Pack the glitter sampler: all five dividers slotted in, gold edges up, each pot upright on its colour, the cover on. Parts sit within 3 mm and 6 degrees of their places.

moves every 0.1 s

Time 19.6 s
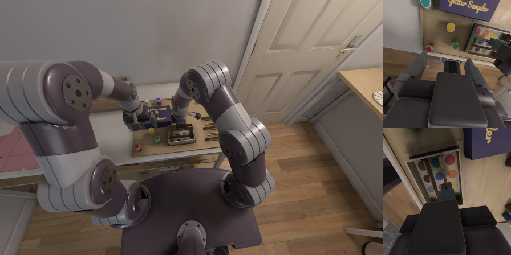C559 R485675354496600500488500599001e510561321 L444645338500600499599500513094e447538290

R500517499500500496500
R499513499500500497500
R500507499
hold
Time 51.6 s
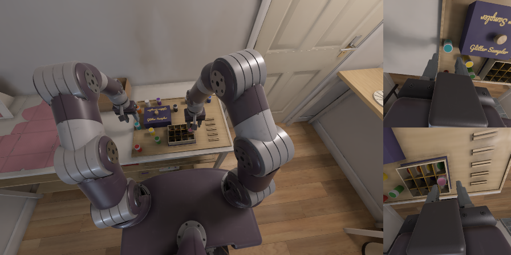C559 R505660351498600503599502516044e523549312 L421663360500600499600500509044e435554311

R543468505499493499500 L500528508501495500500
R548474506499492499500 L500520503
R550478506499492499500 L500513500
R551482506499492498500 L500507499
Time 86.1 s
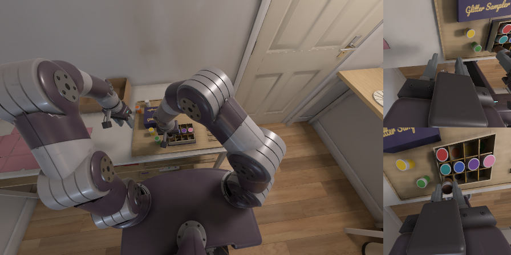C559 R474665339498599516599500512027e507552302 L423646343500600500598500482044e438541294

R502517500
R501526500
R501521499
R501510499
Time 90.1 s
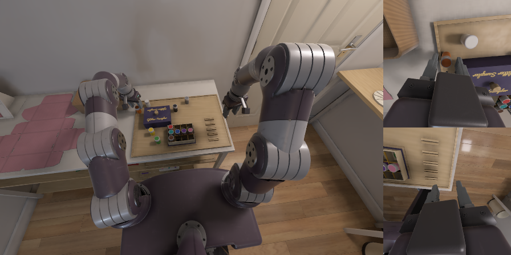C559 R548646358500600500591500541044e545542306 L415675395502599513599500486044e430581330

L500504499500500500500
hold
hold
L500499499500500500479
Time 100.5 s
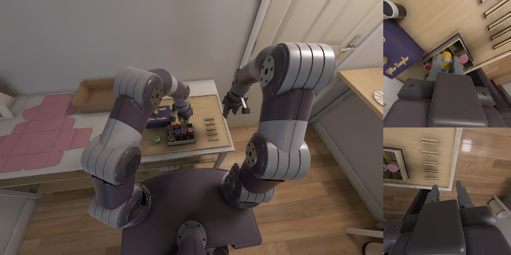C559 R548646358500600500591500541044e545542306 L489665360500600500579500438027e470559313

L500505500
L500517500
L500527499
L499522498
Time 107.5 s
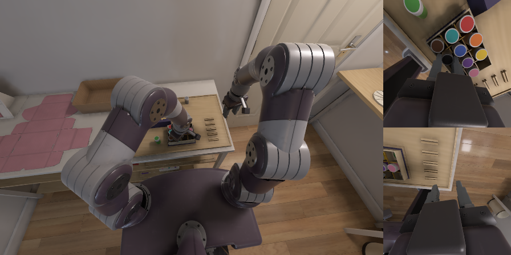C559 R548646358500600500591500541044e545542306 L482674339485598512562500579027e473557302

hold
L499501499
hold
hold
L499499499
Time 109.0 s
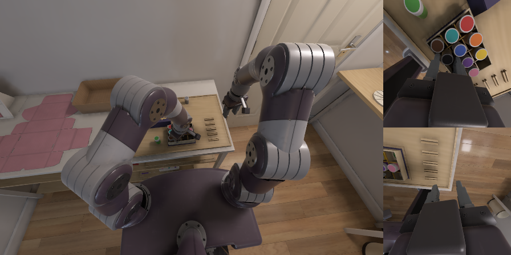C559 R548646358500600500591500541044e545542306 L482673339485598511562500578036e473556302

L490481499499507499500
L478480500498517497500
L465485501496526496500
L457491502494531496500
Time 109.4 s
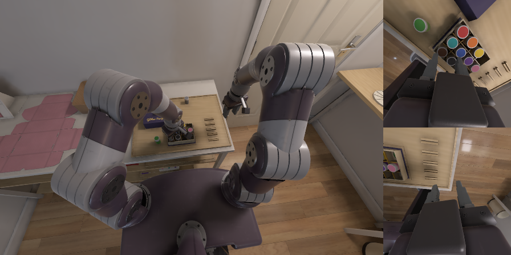C559 R548646358499600500591500541044e544542306 L474666340492599511578499563044e464549299

L453497502493532497500
L453501501493532498500
L461505500494528499500
L473509500496520500500
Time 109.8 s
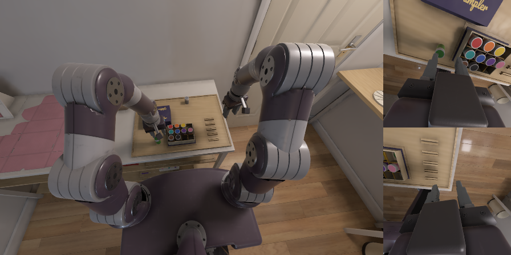C559 R548646358500600500591500541044e545542306 L456666340500600502597499522044e453548303

L485511499497512501500
L495511499
L499507499
L500503499
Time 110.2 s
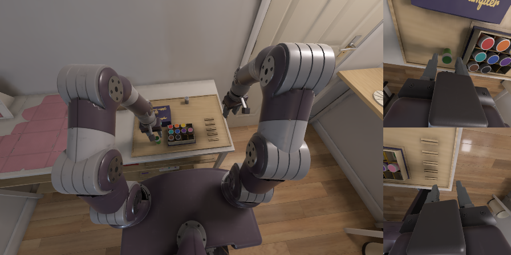C559 R548646358500600500591500541044e545542306 L452670340500600499599500512044e451552306

hold
hold
L500507499
L501515499
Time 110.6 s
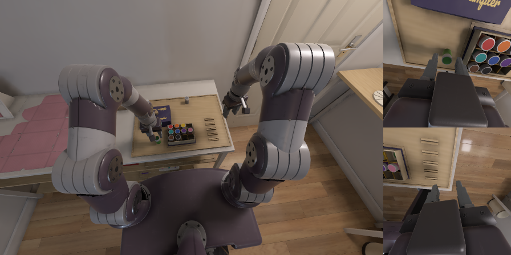C559 R548645358500600500591500541044e545542306 L452671341500600500599500512044e451552307

L501515499
L500509500501500500479
L500504499
hold
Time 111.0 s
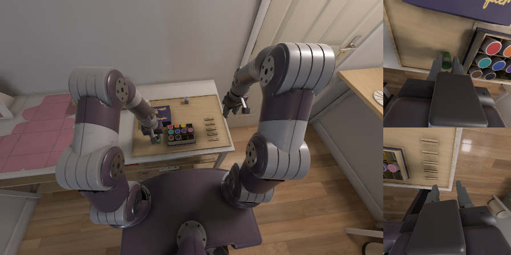C559 R548646358500600500591500541044e545542306 L452676341500600500599500512027e451555310

hold
L500499499
L500491499
L502480500500502499500
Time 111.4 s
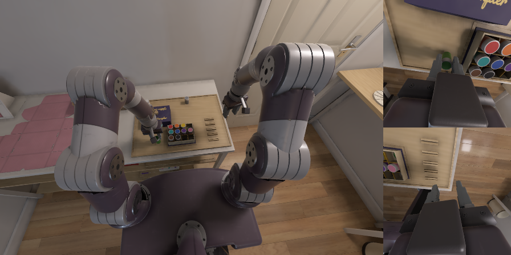C559 R548646358500600500591500541044e545542306 L452675340500600500599500512027e451554309

L511468504500507500500
L522462508500513500500
L534466514500517500500
L541475518499519500500
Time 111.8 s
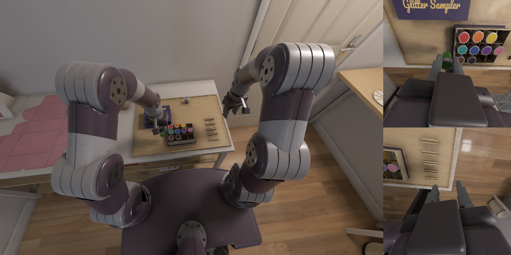C559 R548645358500600500591500541044e545542306 L463660346500600501600500492027e455548303

L546484520499521500500
L547490520500522499500
L547495520501522499500
L547498520500521499500
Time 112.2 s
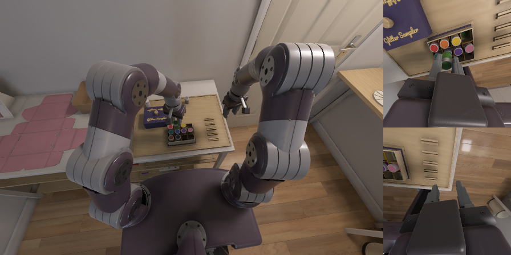C559 R548646358500600500591500541044e545542306 L480656353499600500593500464027e464550305

L545502519500521499500
L539506517501520499500
L527512512501515499500
L514516506501508500500
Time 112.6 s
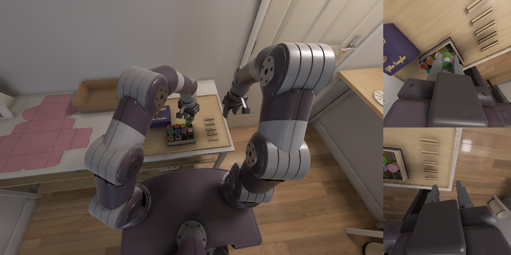C559 R548646358500600500591500541044e544542306 L497660361500600500580500439027e473558311

L505516501
L500514499500501499500
L499508499
hold
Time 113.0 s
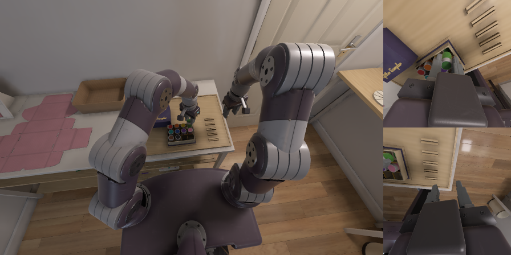C559 R548646358500600500591500541044e545542306 L498665361500600500579500438027e475561314

hold
hold
L500501499
L500506500
L500518500
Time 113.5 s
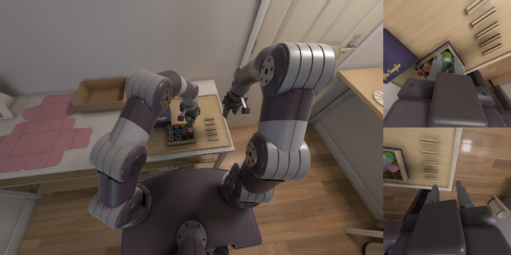C559 R548646358500600500591500541044e545542306 L498667361500600500579500438027e475562314

L499527500
L499521500501500500500
L499510499
L499503498
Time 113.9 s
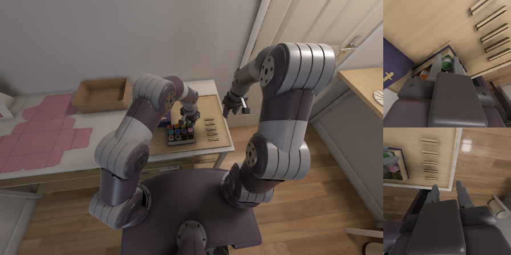C559 R548646358500600500591500541044e545542306 L498675362500600500579500438027e477567317

L499501498
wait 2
L499499498
L499498497
L499499498
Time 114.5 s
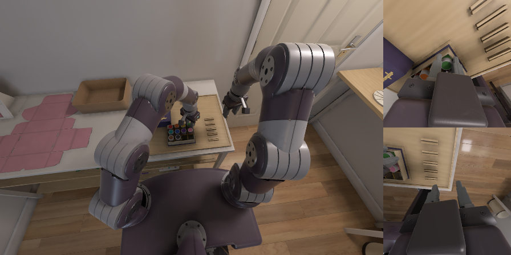C559 R548646358499600500591500541044e545542306 L498675361500600500579500438027e476567317

L500501498
hold
hold
L499499499
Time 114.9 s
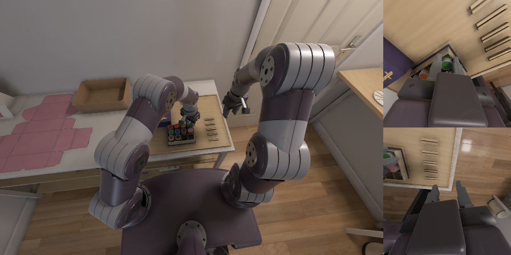C559 R548646358500600500591500541044e545542306 L498675361500600501579500438027e477567317

hold
hold
hold
L500499499500500500513
hold
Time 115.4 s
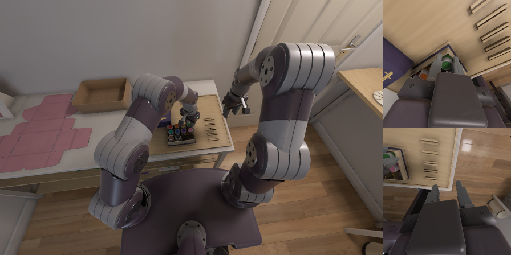C559 R548646358500600500591500541044e545542306 L498675361500600500579500438027e477567317

hold
hold
L499496499
L499488499
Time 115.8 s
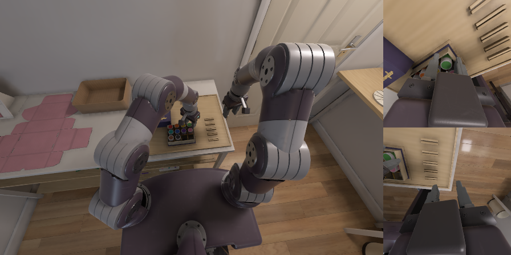C559 R548646358499600500591500541044e545542306 L498674361500600500579500438040e477567317

L498481505501499499500
L496478521504496497500
L494481536506494496504
L493487547507493495500
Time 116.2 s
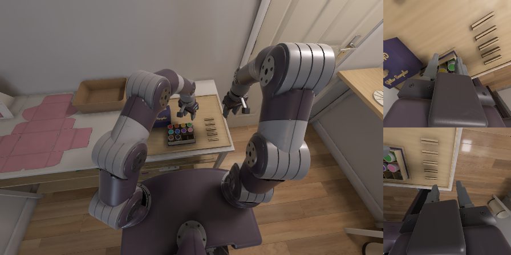C559 R548645358499600500591500541044e545542306 L497666370504600505582500442042e473565317

L492492552508492495500
L492494555508492495500
L492497554509493495500
L492499553509492496500
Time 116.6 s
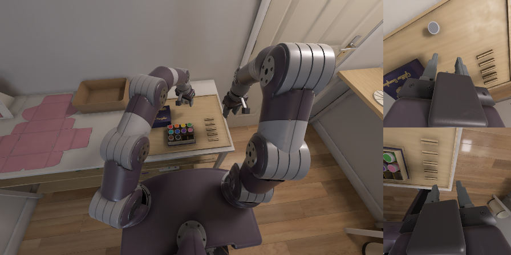C559 R548646358500600500591500541044e545542306 L493664395510598518588500453044e470573325

L492501550509492496500
L494505539508494497500
L496508526507496498500
L498510512
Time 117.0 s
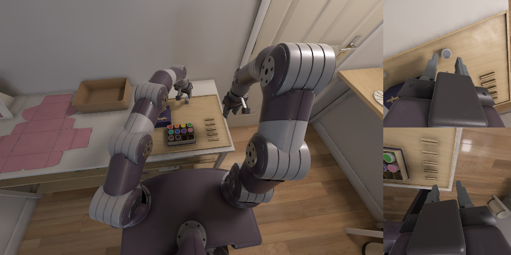C559 R548646357500600500591500541044e545542305 L491667410512595528592500460044e468585331

L499510503502499499500
hold
hold
hold
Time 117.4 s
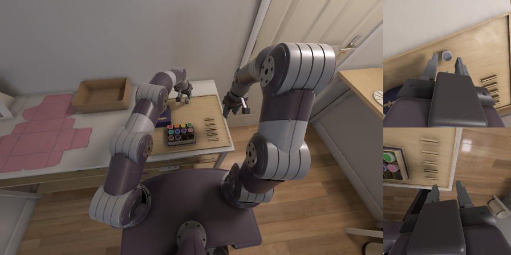C559 R548646358500600500591500541044e545542306 L491669411512595529592500460044e468587332

L499508498
L499516497
L499516498
L500509499500500500479
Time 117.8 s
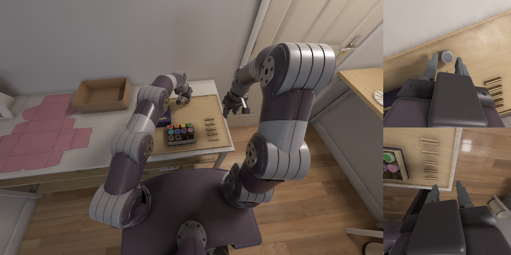C559 R548646358500600500591500541044e545542306 L491674410512595528592500460044e468590333

L500504499
hold
hold
L499498498
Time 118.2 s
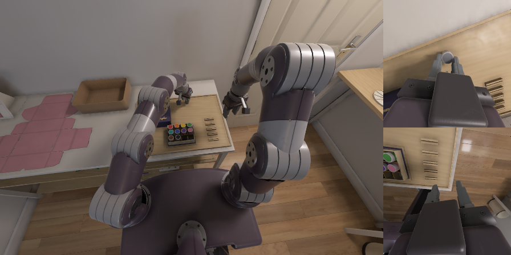C559 R548646358500600500591500541044e545542306 L491675411512595528592500460027e468591333

L499489496500498500500
L499479492500495500500
L499473477500486500500
L500474460500477500500
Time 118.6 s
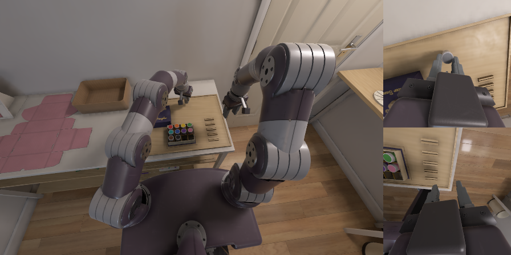C559 R548646357500600500591500541044e545542305 L491667404508595531597500475027e469581329

L500477450500474500500
L500483446499473500500
L499487444499473500500
L499490445499473500500
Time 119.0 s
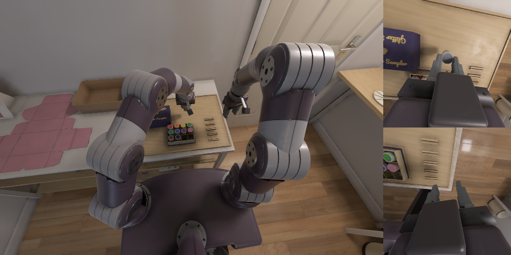C559 R548646358499600500591500541044e545542306 L491661385497595532600500509027e472563315

L500491443499473499500
L500493443499473499500
L500495443499472500500
L500496443498472500500
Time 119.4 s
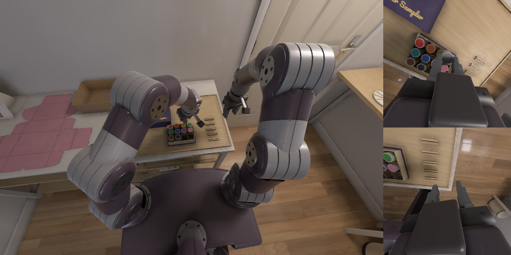C559 R548646358499600500591500541044e545542306 L491657358484595528585499552027e474554302

L499498446498472500500
L499501452499474500500
L500507466499481500500
L500512480499488500500
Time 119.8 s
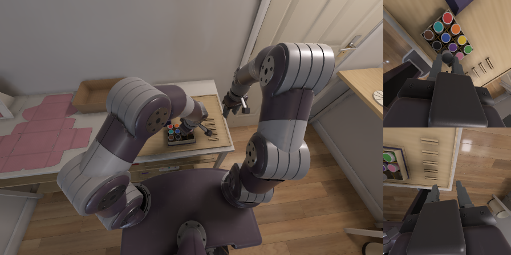C559 R548645358500600500591500541044e545542307 L491659341476595520564500576027e476551294

L499515491
L500514497
L500509499
hold
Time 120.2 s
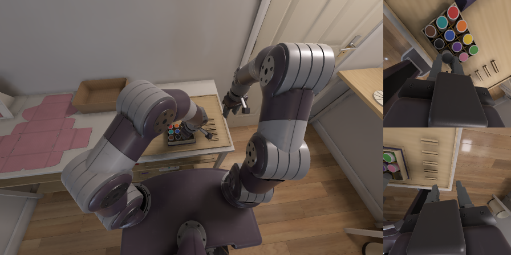C559 R548646358500600500591500541044e544542306 L491664340475595519562500578027e479554295

hold
hold
L498500500
L497504500
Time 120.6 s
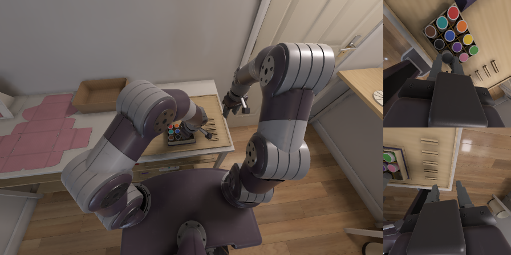C559 R548646358500600500591500541044e545542306 L491664340475595519562500578027e478554296

L498516499
L499527499
L499522499
L500510499
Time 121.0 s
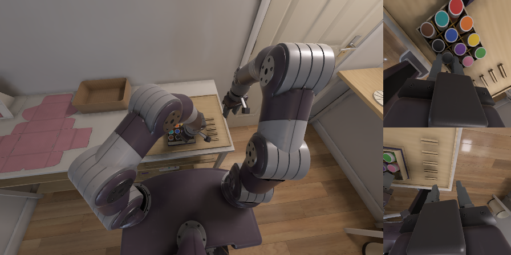C559 R548646358500600500591500541044e544542306 L490673340475595519562500578027e481560299

L499503499
hold
L499501499
hold
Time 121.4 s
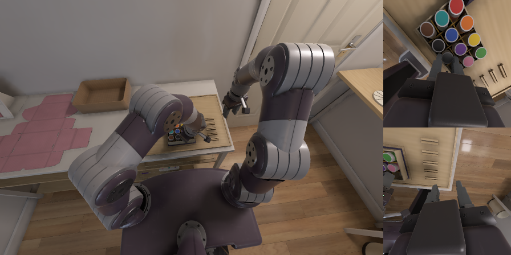C559 R548646358500600500591500541044e545542306 L491673340475595520562500578027e481560299

hold
hold
L499499499
L499499499500500500500
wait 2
L500499499500500500511
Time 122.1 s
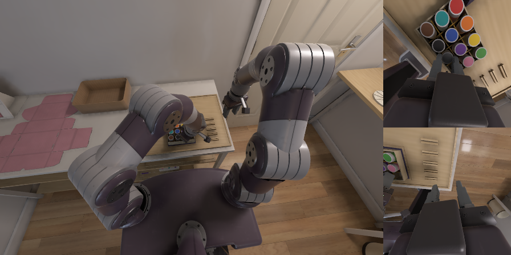C559 R548646358500600500591500541044e545542306 L490673340475595519562500578027e481560299

hold
hold
hold
L499496499
L499487499
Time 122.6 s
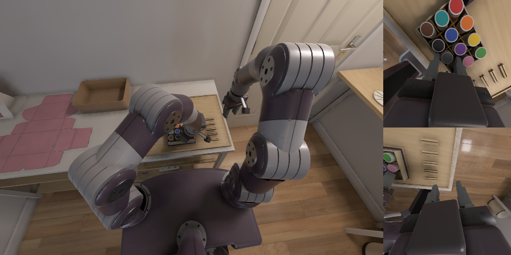C559 R548646358500600500591500541044e544542306 L491673340475595519562500578038e481560299

L494481504500500499500
L481481516500502499500
L470485529499504499506
L463489536499504499500
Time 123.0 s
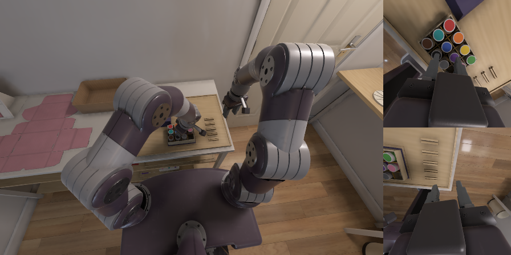C559 R548646358499600500591500541044e544542306 L486666345477595520564500577039e474555300

L460492539499504500500
L459493540500505500500
L459495540500505500500
L459496540500504500500
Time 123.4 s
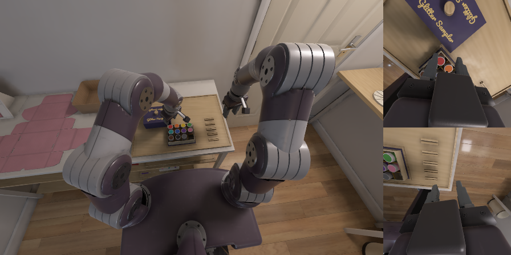C559 R548646358499600500591500541044e545542306 L467663364480596519570500572044e465556308

L459497540500504499500
L459497540500504499500
L459498540500504500500
L459499541500505500500
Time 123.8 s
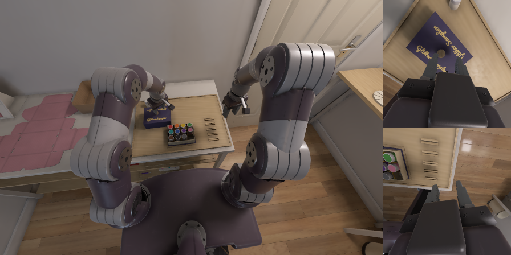C559 R548646358500600500591500541044e545542306 L450662381483597519574500568044e455561318

L458501541500505500500
L458503540500505500500
L462506537500504500500
L470510530500504500500
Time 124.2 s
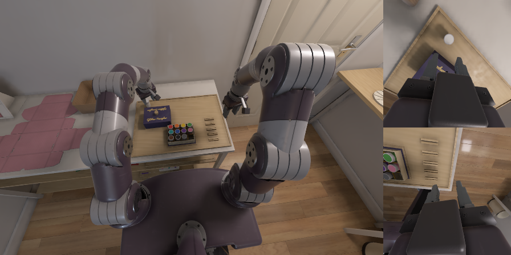C559 R548646358500600500591500541044e545542306 L434664398485597518578500562044e445573327

L479512521500503500500
L490513509
L497511502
hold
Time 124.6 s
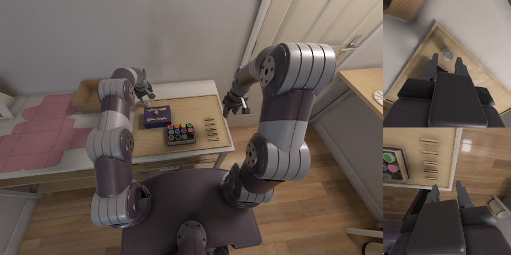C559 R548646357500600500591500541044e545542305 L428669404486597518580500560044e442582332

hold
L500500499
hold
hold
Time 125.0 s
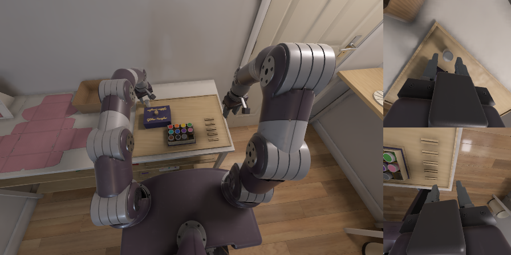C559 R548646358500600500591500541044e545542306 L428670404486597519580500560044e442582332

L502507499
L503513499500501500500
L502513499
L500508499
